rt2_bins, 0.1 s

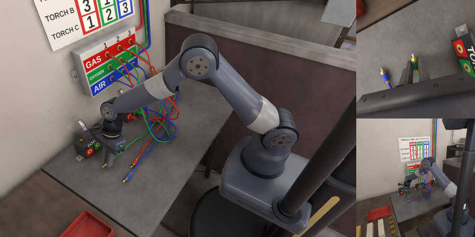R 559 305 34, 4 35 -94, 99 -13 -1, 15. Base. Camera 88 620 748, 35 -63 -69, -86 -51 3

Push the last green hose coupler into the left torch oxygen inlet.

0 129 125 136 128 128 111 255 128 128 128
